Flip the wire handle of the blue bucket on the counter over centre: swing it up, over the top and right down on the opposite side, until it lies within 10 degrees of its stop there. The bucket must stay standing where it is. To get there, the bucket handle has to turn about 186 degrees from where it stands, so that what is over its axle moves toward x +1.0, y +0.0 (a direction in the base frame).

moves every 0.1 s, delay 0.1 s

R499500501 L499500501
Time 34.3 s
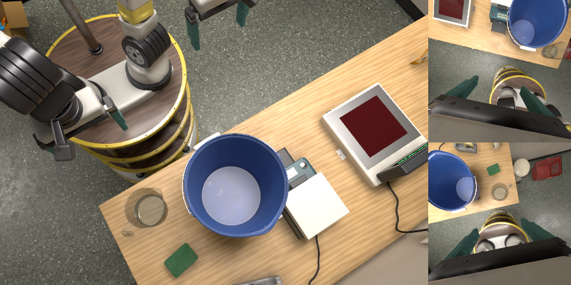C574 R441659298500600500415500448110e379631345 L504659362500600500415500447110e447630416

L497505497498500499500
R499499501 L493513490494500496500
L489523482490500493500
L485533475487500491500
L484538471485500490500
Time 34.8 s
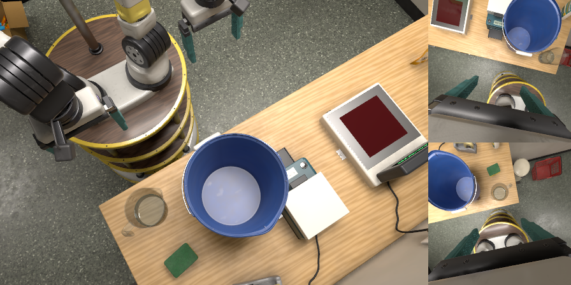C574 R441659298500600500415500447110e379631345 L500669354508599487415500447110e437632423

L484539469483500490500
R499500501 L485539468483500490500
L486539468483500490500
L488539468483500489500
L490539468483500489500
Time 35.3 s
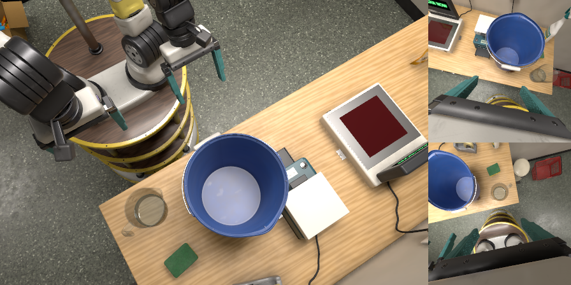C574 R441659298500600500415500447110e379631345 L493689338524589462415500447110e424637433

L492535471484500491500
L496529475486500492500
L499522481489500493500
L502515487492500495500
L502508492
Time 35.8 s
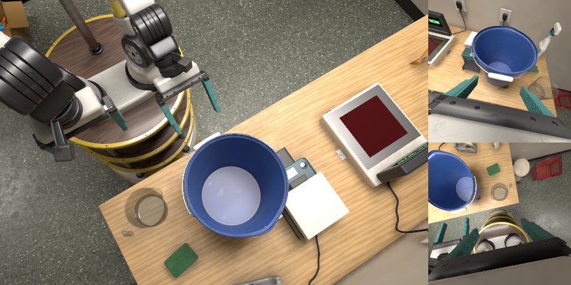C574 R441659298500600500415500447110e379631345 L491706324537572442416500446110e419639436

L501503496498500499500
L500501499
hold
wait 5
L499499502
hold
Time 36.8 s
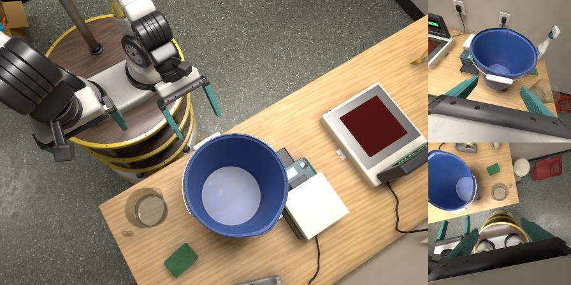C574 R441659298500600500415500447110e379631345 L492707323538571441416500446110e419639436

hold
hold
L505509492499500500500
L509518484
L510520483
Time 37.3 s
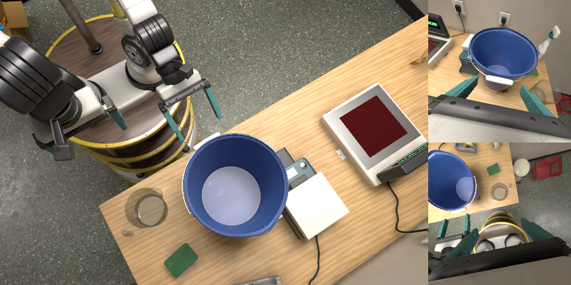C574 R441659298500600500415500447110e379631345 L494711319538571440416500446110e423636431

L508516487
L505511491
L503507494
L502504498
L500501500
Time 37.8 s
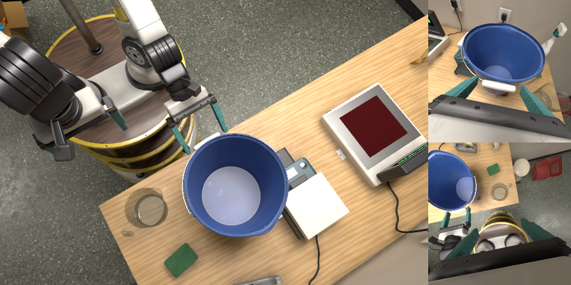C574 R441659298500600500415500447110e379631345 L497716314538571440416500446110e428633424

hold
L499499501500500500475
hold
hold
hold
hold
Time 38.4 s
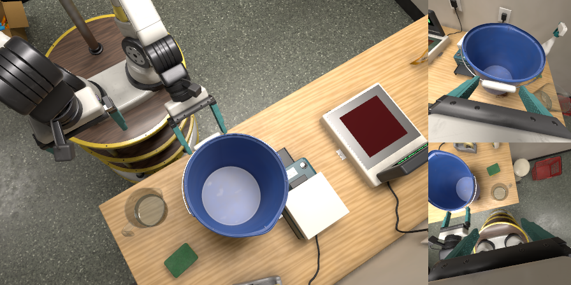C574 R441659298500600500415500447110e379631345 L497717314538571440416500446093e428633424

hold
hold
L500499501500500500493
L500499501500500500504
hold
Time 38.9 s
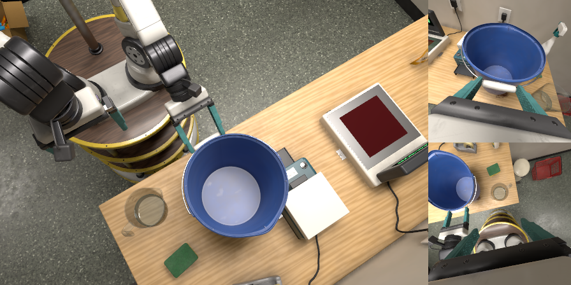C574 R441659298500600500415500447110e379631345 L497717314538571440416500446089e428633424

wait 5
L499493501500499500500
L499486501501499500500
L500478500503499501500
L502472497504499502500
L505465493504500502500
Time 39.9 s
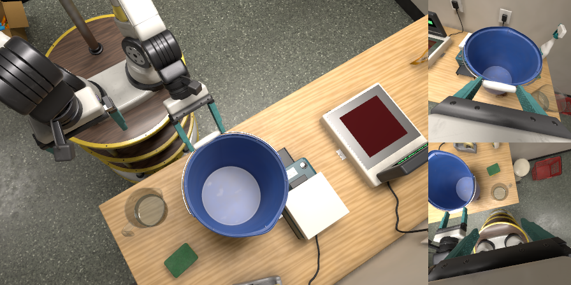C574 R441659298500600500415500447110e379631345 L497708313537574444416500445089e427634424

L508460489504500503500
L511460484505500503500
L514463480505500503500
L517467476505500503500
L519470472505500503500
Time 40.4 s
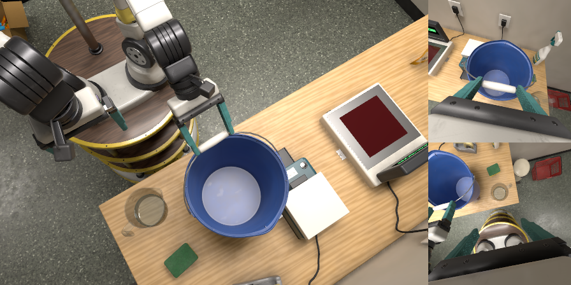C574 R441659298500600500415500447110e379631345 L502690305533581451416500445089e435631417

L521476469505500503500
L522481466505500504500
L523487464504500504500
L524492463504501504500
L524498463504501504500
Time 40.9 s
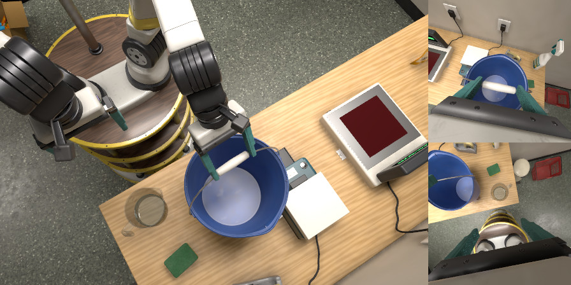C574 R441659298500600500415500447110e379631346 L516678285527588460416500445090e471633396

L524504462504500503500
L523511463505500503500
L522516465505500504500
L520522467505500504500
L519527470505500503500
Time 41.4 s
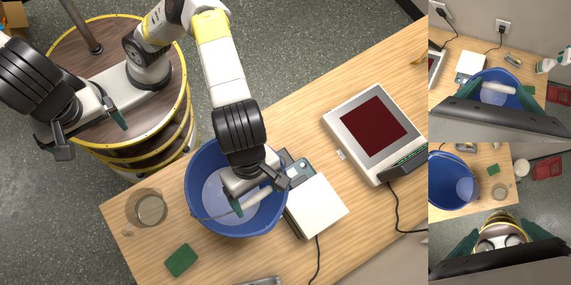C574 R441659298500600500415500447110e378631346 L529685266520593470417500445089e491648367

L516532473505501503500
L514535477505501504500
L510535482504500503500
L507533487504500503500
L505529492503500502500
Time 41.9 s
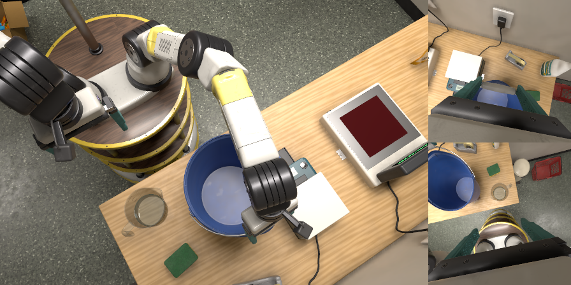C574 R441659298500600500415500447110e378631346 L536702254514597479416500445089e496664347

L503527494503500502500
L501521497502500502500
L500518499502500501500
L499513500501500501500
L499510501501500501500
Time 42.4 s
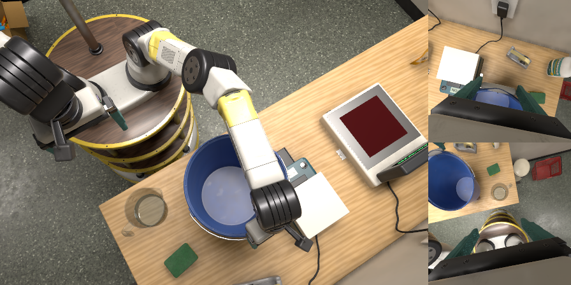C574 R441659298500600500415500447110e378631346 L537714252511598483416500445089e498670343

hold
hold
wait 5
L498499501500500500521
hold
hold
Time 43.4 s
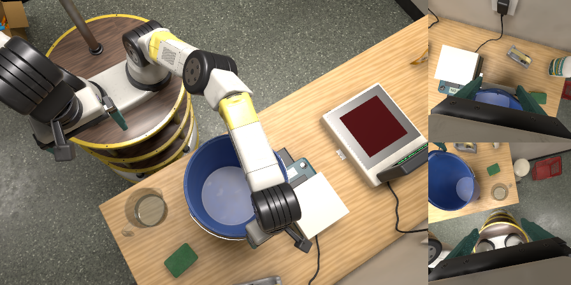C574 R441659298500600500415500447110e378631346 L537715252511598484416500445089e498670343

L499499502
hold
hold
L499494501499500500500
L499483501497500498500
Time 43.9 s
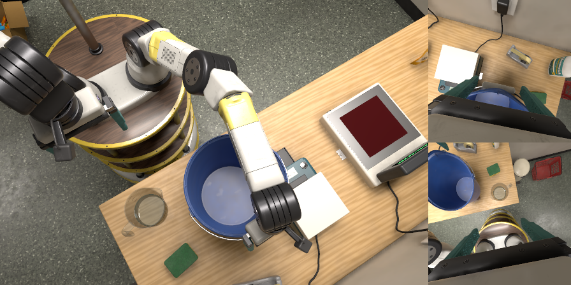C574 R441659298500600500415500447110e378631346 L537715252511598483416500445110e498670343

L497469504495500496500
L495457509492500495500e497478522
L491453515491500495500
L487455522491500495500
L485464523492500495500
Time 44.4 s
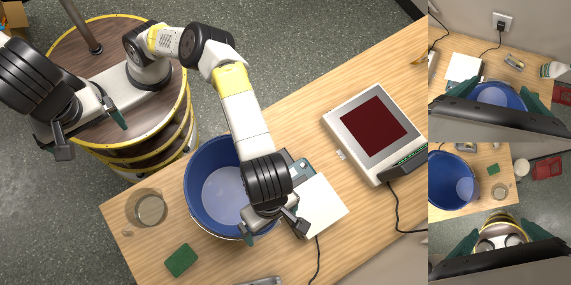C574 R441659298500600500415500447110e378631346 L534694258519593470416500445110e495655359

L486475522493500496500
L490487515496500498500
L496494507
L499499502
hold
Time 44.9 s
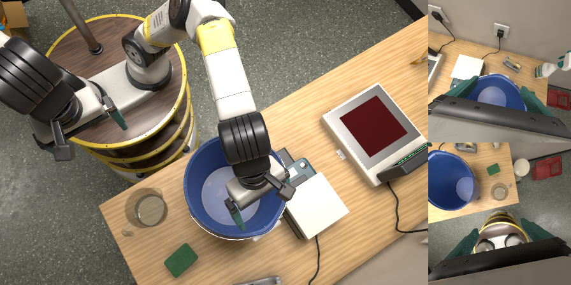C574 R441659298500600500415500447110e379631346 L530687264523590464416500445110e491647371

hold
hold
hold
hold
hold
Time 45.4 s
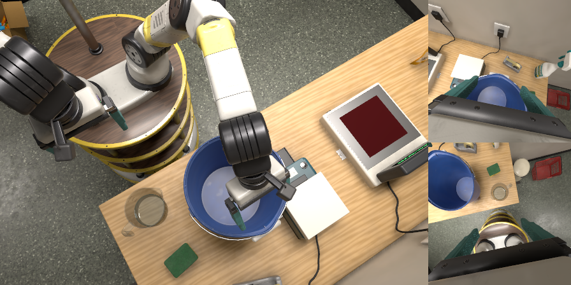C574 R441659298500600500415500447110e378631346 L530687264523591464416499445110e491647371

hold
hold
hold
hold
hold
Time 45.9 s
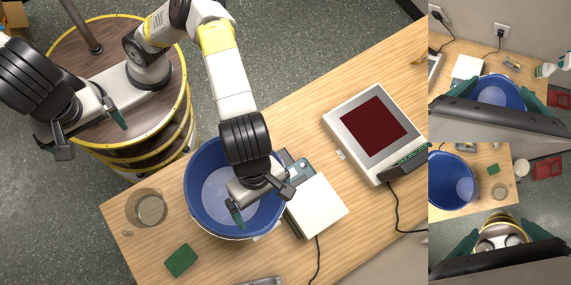C574 R441659298500600500415500447110e378631346 L530687264523591464416499445110e491647371

done
